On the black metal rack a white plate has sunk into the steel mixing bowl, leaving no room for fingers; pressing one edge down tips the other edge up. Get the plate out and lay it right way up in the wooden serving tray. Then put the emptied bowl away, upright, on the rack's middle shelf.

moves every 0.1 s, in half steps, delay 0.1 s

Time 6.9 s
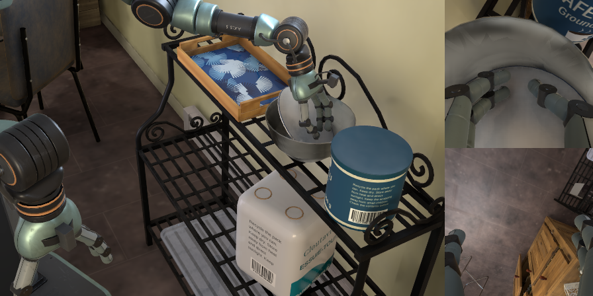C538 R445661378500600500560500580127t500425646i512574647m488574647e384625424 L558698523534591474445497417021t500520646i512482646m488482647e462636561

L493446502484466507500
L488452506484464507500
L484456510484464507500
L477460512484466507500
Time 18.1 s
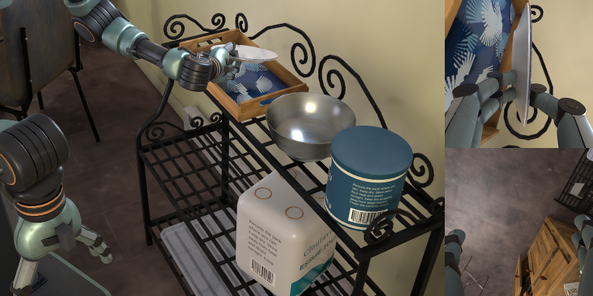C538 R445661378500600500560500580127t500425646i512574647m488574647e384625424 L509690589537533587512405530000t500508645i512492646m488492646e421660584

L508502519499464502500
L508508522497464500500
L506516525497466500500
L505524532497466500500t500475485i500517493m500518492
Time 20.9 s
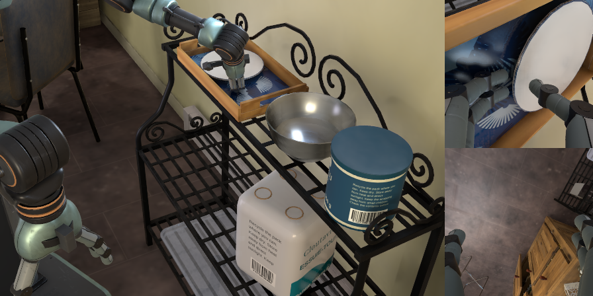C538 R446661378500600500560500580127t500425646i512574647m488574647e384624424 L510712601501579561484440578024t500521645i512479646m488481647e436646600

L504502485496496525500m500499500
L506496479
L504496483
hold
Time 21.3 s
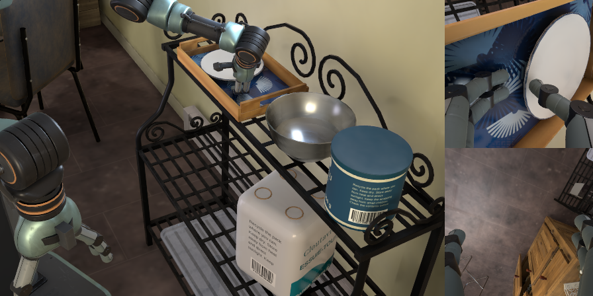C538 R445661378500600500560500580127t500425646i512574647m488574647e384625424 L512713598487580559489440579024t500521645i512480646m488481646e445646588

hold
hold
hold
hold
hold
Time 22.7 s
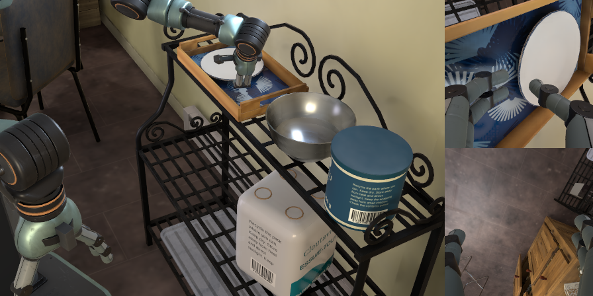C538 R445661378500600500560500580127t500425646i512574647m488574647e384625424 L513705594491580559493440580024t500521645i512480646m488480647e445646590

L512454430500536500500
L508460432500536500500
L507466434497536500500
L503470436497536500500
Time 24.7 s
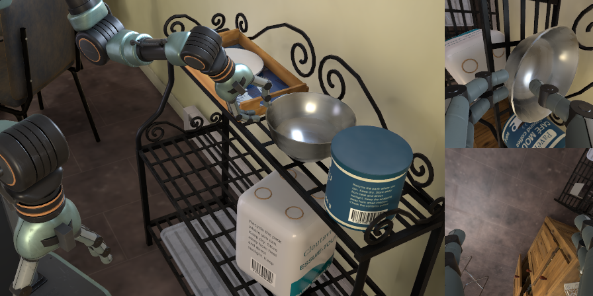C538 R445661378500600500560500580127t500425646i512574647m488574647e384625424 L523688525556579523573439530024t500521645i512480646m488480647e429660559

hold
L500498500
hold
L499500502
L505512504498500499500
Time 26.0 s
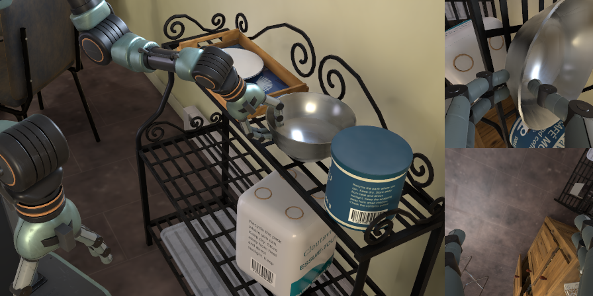C538 R445661378500600500560500580127t500425646i512574647m488574647e384625424 L530699523559579519575438525019t500518646i512482646m488483647e431660558

Lt500495500i500504500m500505500
L500500500t500495500i500504500m500505500
Lt500495500i500504500m500505500
L499500502t500495500i500504501m500500499
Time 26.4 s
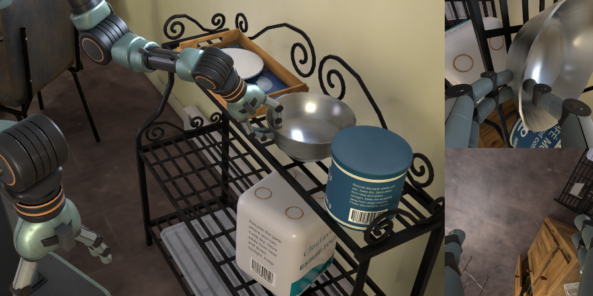C538 R445661378500600500560500580127t500425646i512574647m488574647e384625424 L530699523559579519575438525009t500513645i512486646m488487647e431660558

Lt500495500i500504501m500499500
Lt500500499i500505500
Lt500501499i500506499
L497496500t500494498i500504499m500503499
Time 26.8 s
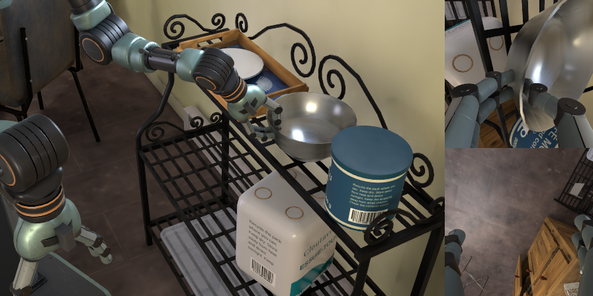C538 R445661378500600500560500580127t500425646i512574647m488574647e384625424 L531699523559579519575438525004t500509646i512490647m488488647e431659558

L497480500t500483493i500510496m500511496
L497464500t500475487i500516492m500518492
L499456502t500474484i500520489m500519490
L499460502i500521489m500520491
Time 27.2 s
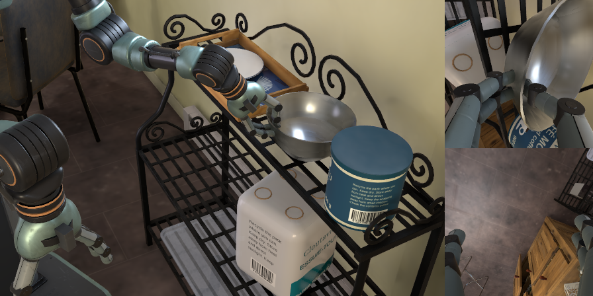C538 R445661378500600500560500580127t500425646i512574647m488574647e384625424 L530695523558579519575439525000t500508645i512491647m488489646e432659558

L499472502m500519491
hold
Lm500518492
hold
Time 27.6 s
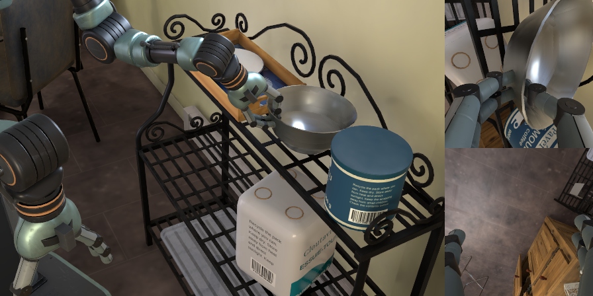C538 R445661378500600500560500580127t500425646i512574647m488574647e384625424 L531692523558579519575439525000t500508645i512491647m488490646e433659558

L497496500501500496500
hold
L479496501501502496500
L451494504502508494500
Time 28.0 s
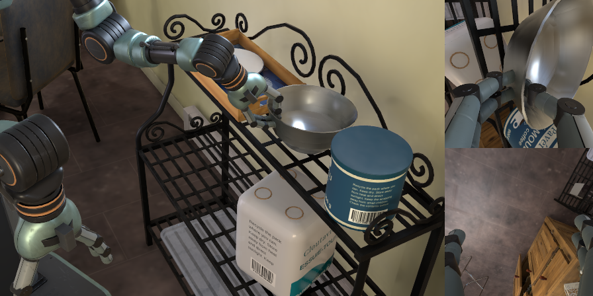C538 R445661378500600500560500580127t500425646i512574647m488574647e384625424 L531692523559579519575438525000t500508645i512491647m488490646e432659558

L418496509505514491500
L395498513506518487500
L383500514506520487500
L379504516504522488500
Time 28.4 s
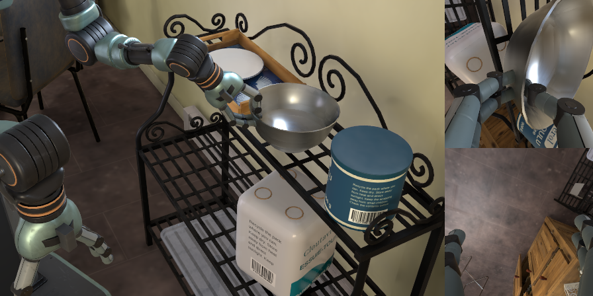C538 R445661378500600500560500580127t500425646i512574647m488574647e384625424 L516691524564575515573434517000t500508645i512491647m488490646e417664564

L383506519503520490500
L386510521500520490500
L385516526499520492500
L387522532499518492500
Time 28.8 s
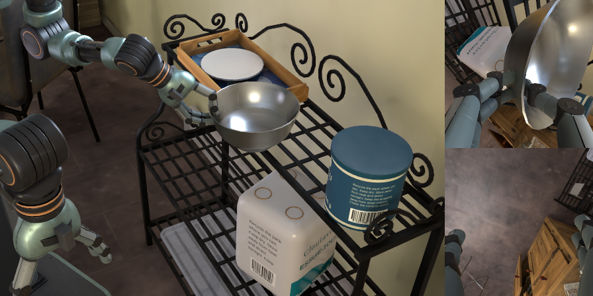C538 R445661378500600500560500580127t500425646i512574647m488574647e384625424 L492693528571570506570429505000t500508645i512491647m488490646e388664572

L393534537499516492500
L401548544499512494500
L413562545499510494500
L421576544
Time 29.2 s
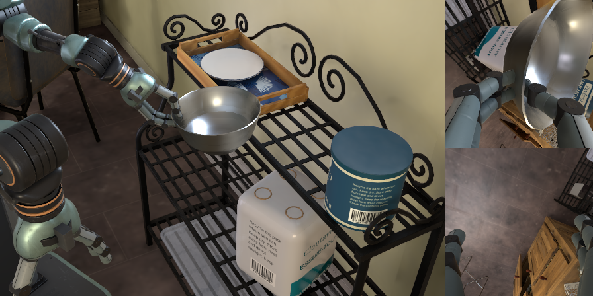C538 R445661378500600500560500580127t500425646i512574647m488574647e384625424 L470700535574567497567426497000t500508645i512491647m488490646e362653581

L432584543
L443588542500498500500
L456594542502496501500
L468602543502494501500
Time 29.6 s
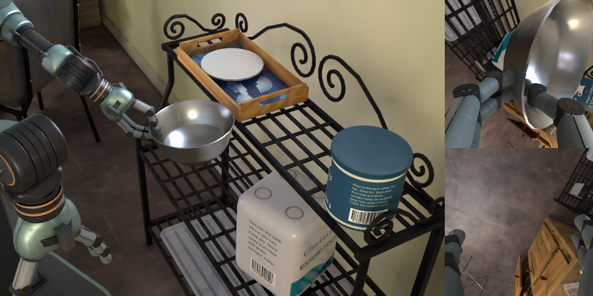C538 R445661378500600500560500580127t500425646i512574647m488574647e384625424 L456717544574567496567426496000t500508645i512491647m488490646e353645588

L488602544502492501500
L508600547502490501500
L524596550502486501500
L536592552500484503500
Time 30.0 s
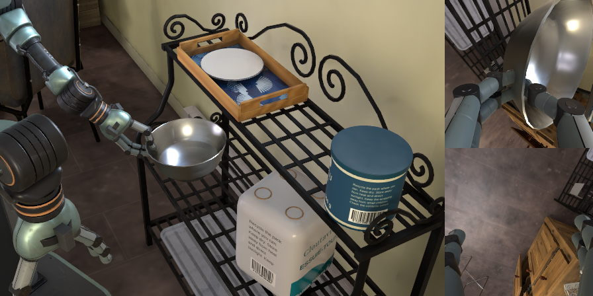C538 R445661378500600500560500580127t500425646i512574647m488574647e384625424 L453740553573568501568427498000t500508645i512491647m488490646e361649590

L544590553499484502500
L550584550499484502500
L554582551500482503500
L557580553499482504500
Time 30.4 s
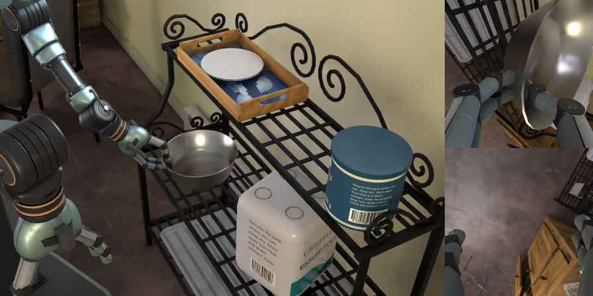C538 R445661378500600500560500580127t500425646i512574647m488574647e384625424 L462759564571570508569428506000t500508645i512491647m488490646e378658588

L555570549499482507500
L544554541499484507500
L529534528499490504500
L510514513
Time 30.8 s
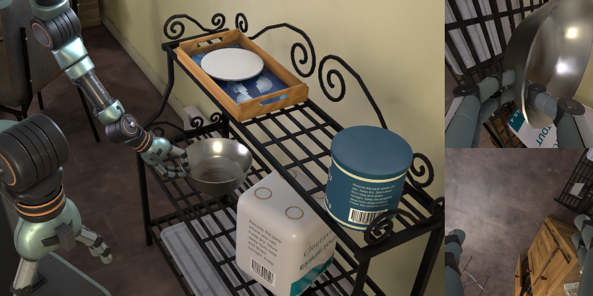C538 R445661378500600500560500580127t500425646i512574647m488574647e384625424 L474774574567573516571431515000t500508645i512491647m488490646e397663581

hold
L497494500501498498500
hold
L497496500501500498500
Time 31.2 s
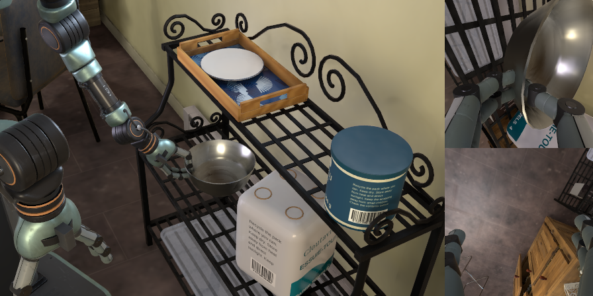C538 R445661378500600500560500580127t500425646i512574647m488574647e384625424 L475777576565574517572432517000t500508645i512491647m488490646e401664579

hold
L498498499
R497506500e500506500 L498506499e501508498
R496522502e500522500 L497520500e500524500
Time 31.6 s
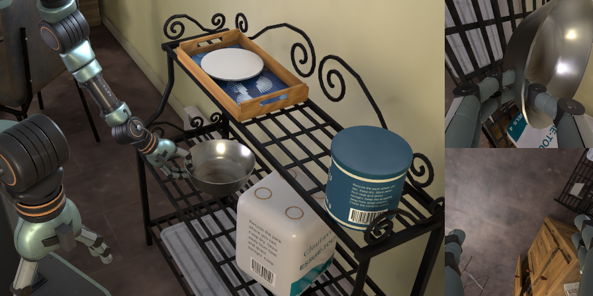C538 R445661378500600500560500580127t500425646i512574647m488574647e384625424 L475777576565574517572432516000t500508645i512491647m488490646e401664579

R496540502e500538500 L497536500e501538498
R497552500e500546500 L497548500e507546491
R498552499e500544500 L498552499e513546487
R497550500e500544500 L498548499e509546492
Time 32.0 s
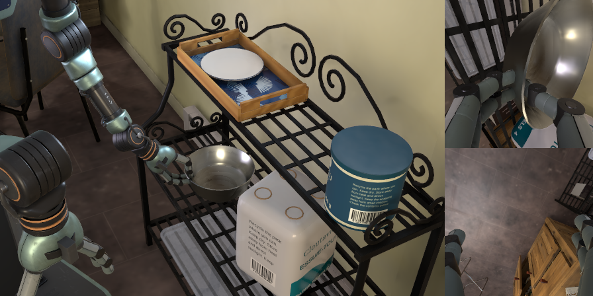C538 R445668378500600500560500580127t500425646i512574647m488574647e384632424 L475784576565574517572432517000t500508645i512491647m488490646e402671578

R497542500e500542500 L500540500e500544500
R496536502e501542498 L499534502e491544508
R496520502e502532497 L498520503e483536517
L497506500
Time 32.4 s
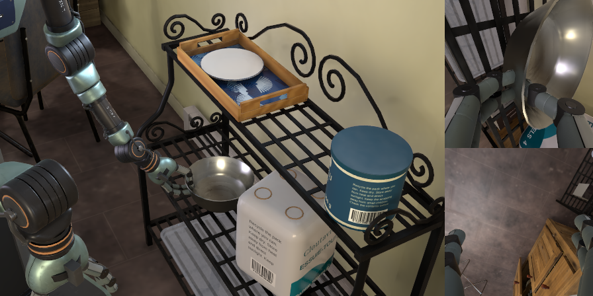C538 R445679378500600500560500580127t500425646i512574647m488574647e384641424 L475794575565574517572432517000t500508645i512491647m488490646e403680577

R497498500
hold
hold
hold
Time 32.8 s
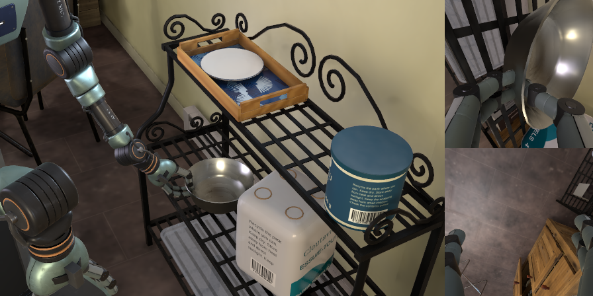C538 R445679378500600500560500580127t500425646i512574647m488574647e384643424 L475795576565574517572432516000t500508645i512491647m488490646e401682579

L499498502
L499500502500500500500t500480489i500517492m500513494
L497500500t500493497i500506498m500505498
Lt500501500i500499500m500499500
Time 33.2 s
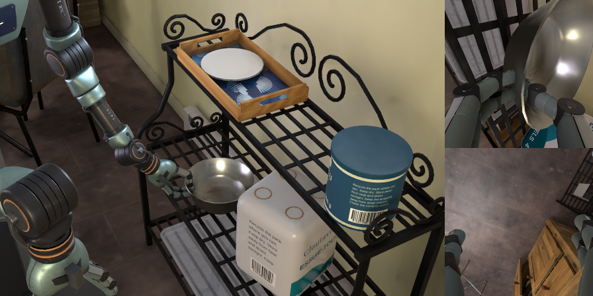C538 R445680378500600500560500580127t500425646i512574647m488574647e384643424 L475796576565574517572433517000t500508645i512492647m488490646e401682578

L496496499t500502500i500498500m500498500
L493492499t500499499i500499500m500499500
L487476497t500500499i500499500m500499500
L478458495t500506499i500494500m500494500
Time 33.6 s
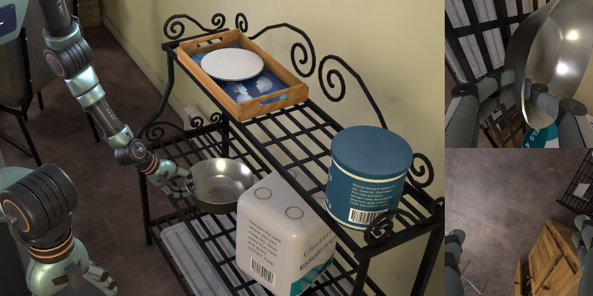C538 R445680378500600500560500580127t500425646i512574647m488574647e384643424 L475795575565574517572433517004t500510646i512490647m488488646e399682580

L469446493t500517499i500485499m500484500
L459446490t500524499i500480499m500479500
L443450485t500517500i500484500m500486500
L428454481t500508500
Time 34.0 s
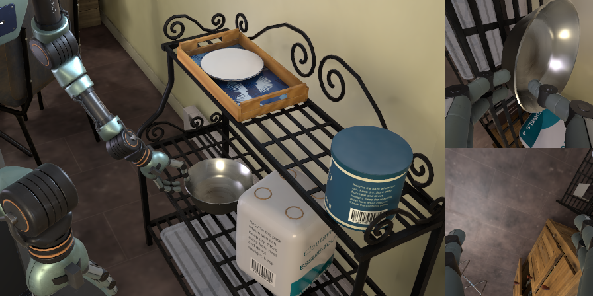C538 R445679378500600500560500580127t500425646i512574647m488574647e384643424 L469786574565574517572433517030t500524645i512478646m488476646e389679587

L433464482m500498500
L446472487
L469484493
hold
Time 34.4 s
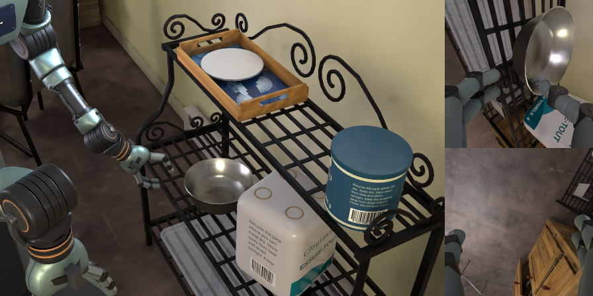C538 R445680378500600500560500580127t500425646i512574647m488574647e384643424 L456778570565574517572433517046t500532645i512469647m488469646e375675590

L500500500
hold
hold
hold
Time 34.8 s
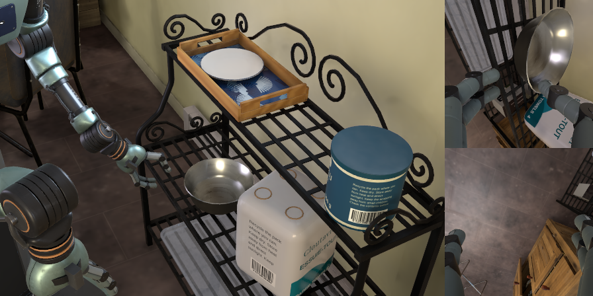C538 R445680378500600500560500580127t500425646i512574647m488574647e384643424 L455778570565574517572432517046t500532645i512469647m488469646e374674590

hold
L498500499
hold
hold
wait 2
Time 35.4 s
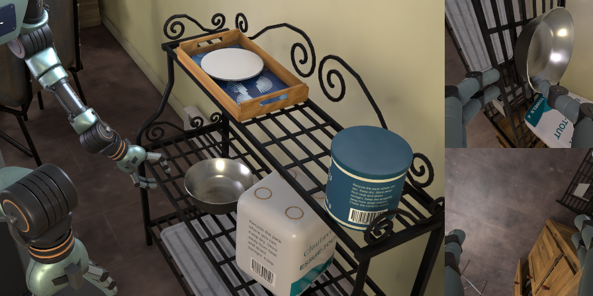C538 R445680378500600500560500580127t500425646i512574647m488574647e384643424 L455778570565574517572432516046t500532645i512469647m488469646e374675590

hold
hold
hold
hold
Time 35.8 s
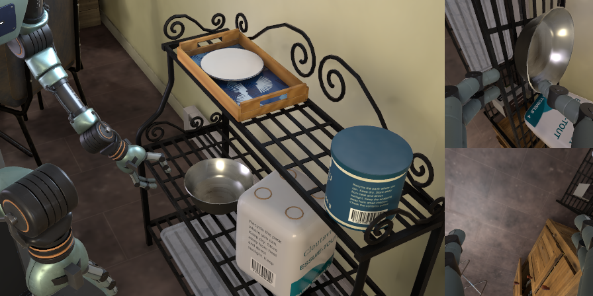C538 R445680378500600500560500580127t500425646i512574647m488574647e384643424 L455778570565574517572432517046t500532645i512469647m488469646e374675590

hold
hold
hold
hold
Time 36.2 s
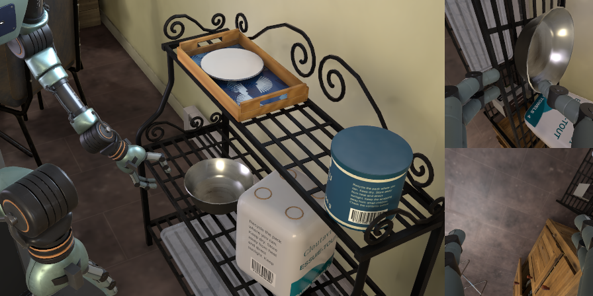C538 R445680378500600500560500580127t500425646i512574647m488574647e384643424 L455778570565574517572432517046t500532645i512469647m488469646e374675590

done
